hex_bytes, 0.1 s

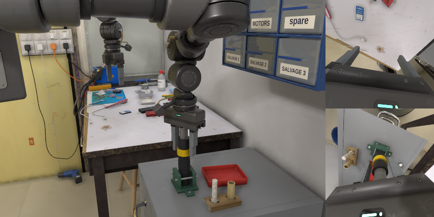R 51 338 712, 0 100 0, -74 -1 68, 49. L -213 222 1170, 0 100 0, 55 0 -83, 110. Base. Camera 460, -1 29 96, 100 3 0

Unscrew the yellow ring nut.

7FD7FC8018017FDA928E3800800800800800800000800800800
